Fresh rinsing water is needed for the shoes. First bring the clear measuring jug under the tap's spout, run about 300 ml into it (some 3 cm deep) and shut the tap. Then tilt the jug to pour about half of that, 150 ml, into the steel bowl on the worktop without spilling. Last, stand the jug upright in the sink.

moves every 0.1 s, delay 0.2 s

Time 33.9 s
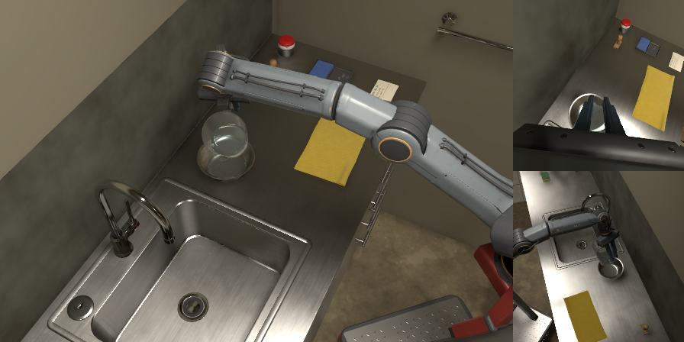C552 R485753507503585553600501493022e578696424

R502511549509494500500
R501520547508495500500
R500522539507496500500
R499522530505497500500
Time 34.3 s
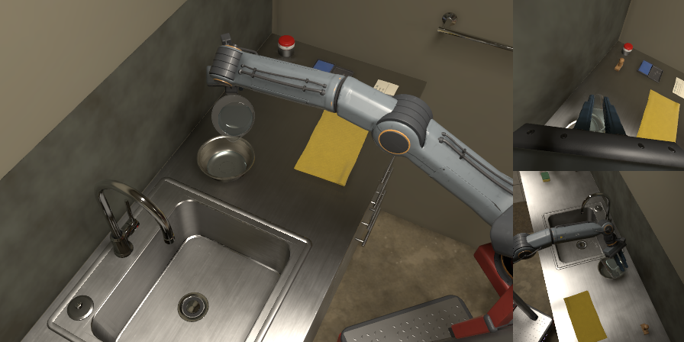C552 R486758526499578563600501500022e579700431

R499515518503498500500
R499508507501499500500
hold
hold
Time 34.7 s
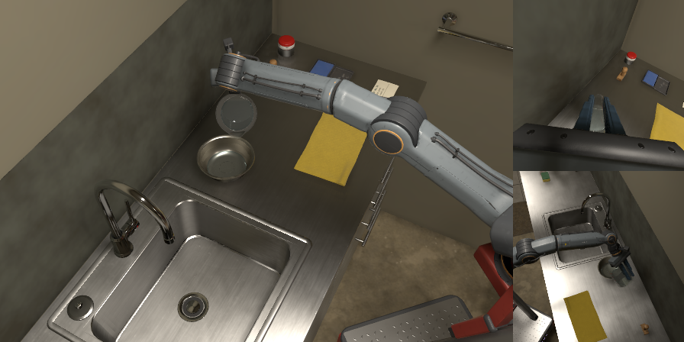C552 R485764535497573568600501503022e578705434

R501499499
hold
hold
R500499499500500499500
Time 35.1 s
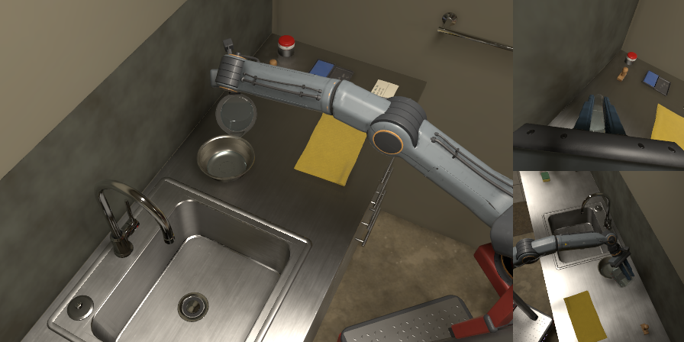C552 R485765535497573568600501503022e578705434

hold
hold
hold
hold
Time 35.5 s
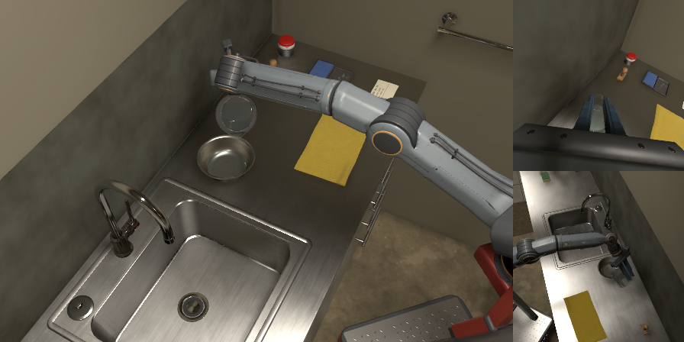C552 R485765535498573568600500503022e578705434

hold
hold
hold
hold
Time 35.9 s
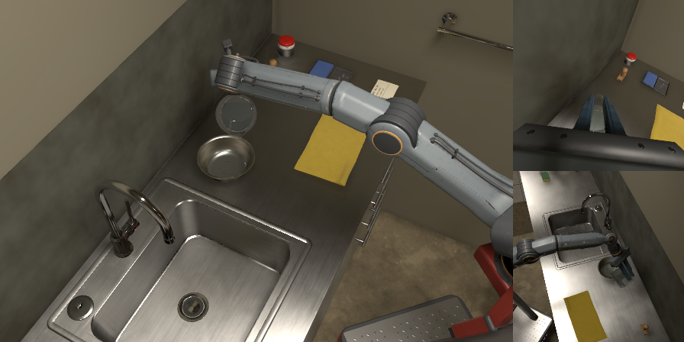C552 R485765535498573568600500503022e578705434

hold
hold
R494495500504500500500
R488491501509500501500
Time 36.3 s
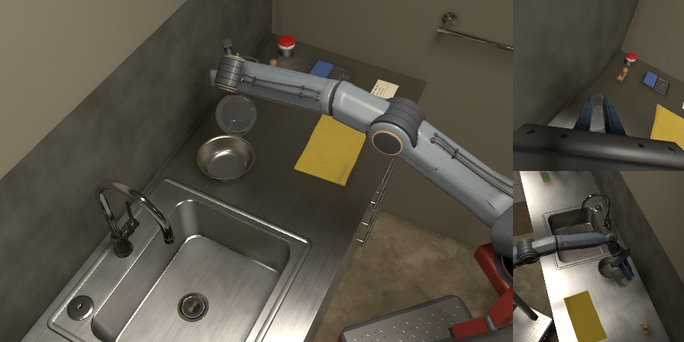C552 R485765535498573568600500503022e578705434

R484491500511500501500
R487491500511500500500
R492492496510499500500
R497493492509499500500
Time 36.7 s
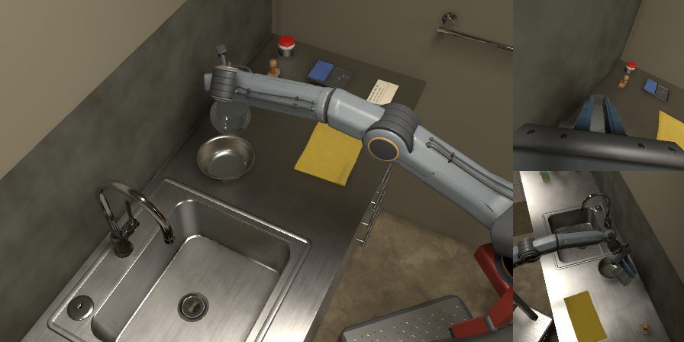C552 R480762536498562579600500503022e575709431

R501492491508500501500
R501495492507500500500
R501495492506500500500
R500496493505500500500
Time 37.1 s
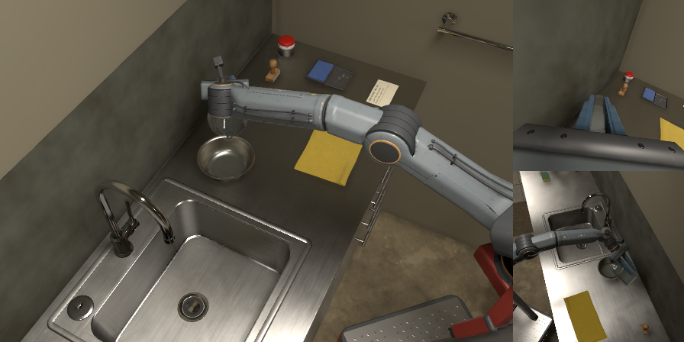C552 R479759533497549587600500504022e575704427

R501496495504500500500
R500497495503500500500
R501497496503500500500
R500497496503500500500
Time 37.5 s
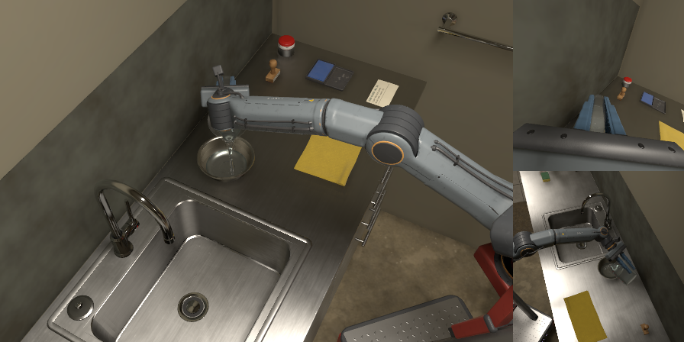C552 R479758531497544590600500504022e575702425

hold
hold
R501499500
hold
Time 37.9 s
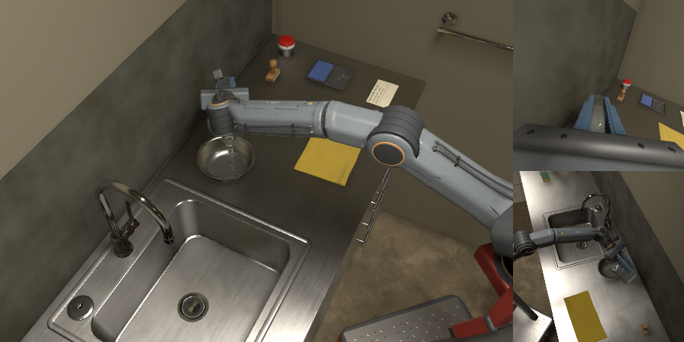C552 R479757530497542591600500504022e575701424

hold
hold
hold
hold
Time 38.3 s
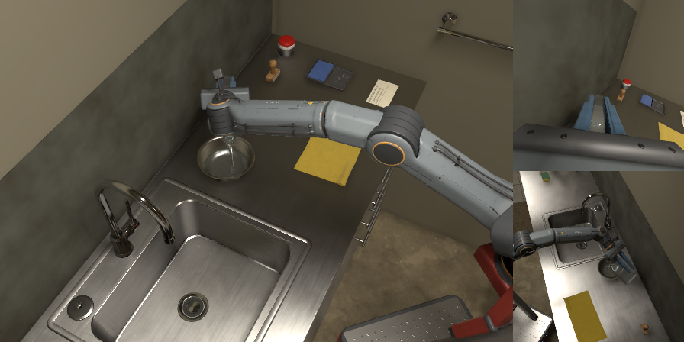C552 R479757530497542591600500504022e575701424

hold
hold
hold
hold
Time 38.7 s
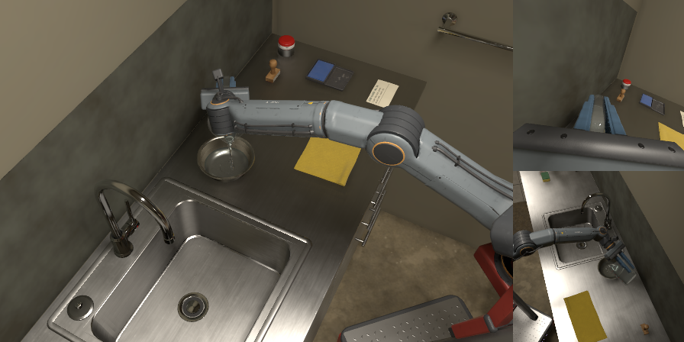C552 R479757530497542591600500504022e575701424

hold
hold
R500502504496500500500
R501504509491500500500
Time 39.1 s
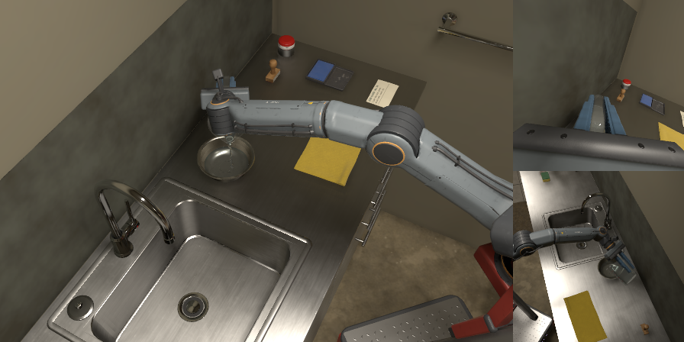C552 R479757530497542591600500504022e575701424

R501507514487501500500
R502509514484500500500
R508511511483500499500
R516506504484500500500
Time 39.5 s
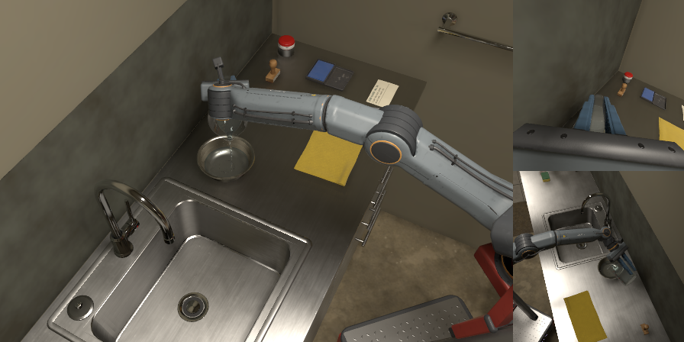C552 R479761534498558581600500503022e575706429

R520493497487501500500
R522476492490502500500
R515470479490503500500
R507472466489504500500
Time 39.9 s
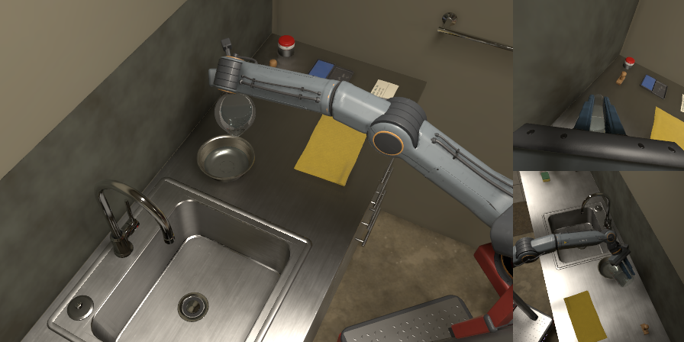C552 R487758534499573569600500502022e579701433

R499483454489505500500
R496495450490505500500
R494507449490505500500
R493513448490504500500
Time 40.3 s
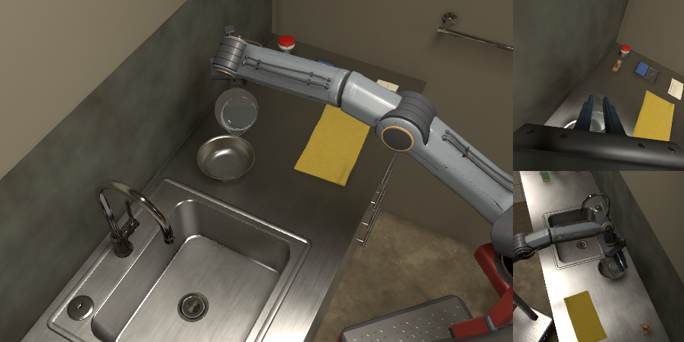C552 R488751517502582557600500496022e580696428

R492517449490504501500
R492519451491504501500
R493522452490504501500
R493524452491504500500
